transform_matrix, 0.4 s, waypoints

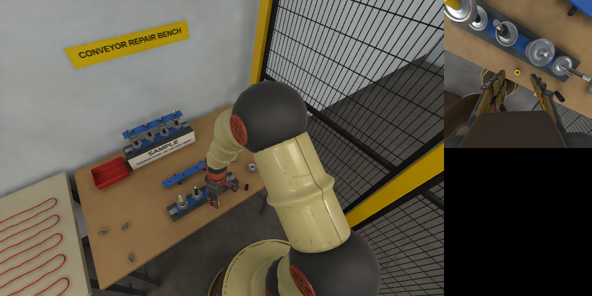R 429 69 81, 0 0 -100, 71 -70 0, 60. Base. Camera 49 170 937, 59 -19 -79, -30 -95 0
matrix: 0.701 0.714 -0.002 0.429 0.714 -0.701 0.003 0.069 0.000 -0.004 -1.000 0.081; gripper: 0.060
base: 0.000 0.000 0.000

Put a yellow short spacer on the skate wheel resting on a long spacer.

matrix: 0.700 0.714 -0.002 0.427 0.714 -0.700 0.002 0.069 0.000 -0.003 -1.000 0.026; gripper: 0.032
